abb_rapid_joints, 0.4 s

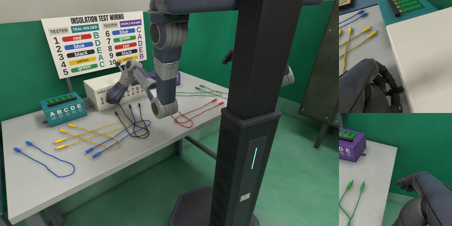R joints 80 35 -51 99 63 -89 -8, 442 -338 154, -3 40 -91, 100 9 0, 96, tips 15 -12 123, 21 106 124, 4 106 125, -13 107 122, -28 104 102. L joints 10 14 0 91 -33 -89 105, 473 384 36, 42 2 -91, 34 -93 14, 0, tips 16 -36 106, 18 -57 108, 6 -45 62, -10 -43 56, -22 -41 50. Torso joints 663. Base. Camera -575 468 532, 81 -31 -50, -38 -93 -3
T_ROB_R: MoveAbsJ [79.8,34.9,-51.1,98.6,63.0,-88.7,-7.5], vmax, fine, tool0;
T_ROB_R: g_MoveTo 96.0;
T_ROB_R: Set_thumb [14.9,-12.0,123.1];
T_ROB_R: Set_index [21.1,105.6,124.2];
T_ROB_R: Set_middle [4.0,106.3,125.3];
T_ROB_R: Set_ring [-12.5,106.7,121.6];
T_ROB_R: Set_little [-28.2,104.4,102.2];
T_ROB_L: MoveAbsJ [10.4,14.0,-0.1,90.8,-32.8,-88.9,105.2], vmax, fine, tool0;
T_ROB_L: g_MoveTo 0.1;
T_ROB_L: Set_thumb [15.8,-35.6,105.7];
T_ROB_L: Set_index [18.4,-56.5,108.1];
T_ROB_L: Set_middle [6.4,-44.9,62.5];
T_ROB_L: Set_ring [-9.9,-42.9,55.6];
T_ROB_L: Set_little [-21.8,-41.5,50.5];
Set_torso [662.6];
Set_base [0.0,0.0,0.0];

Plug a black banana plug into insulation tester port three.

T_ROB_R: MoveAbsJ [79.5,35.0,-51.2,98.3,62.9,-88.5,-7.4], vmax, fine, tool0;
T_ROB_L: MoveAbsJ [10.5,16.3,0.0,88.2,-32.6,-88.4,105.1], vmax, fine, tool0;
T_ROB_L: g_MoveTo 0.5;
T_ROB_L: Set_thumb [21.0,-56.4,92.4];
T_ROB_L: Set_index [23.6,-35.8,93.3];
T_ROB_L: Set_middle [6.5,-44.4,62.8];
T_ROB_L: Set_ring [-10.3,-42.4,55.6];
T_ROB_L: Set_little [-21.3,-41.3,50.7];
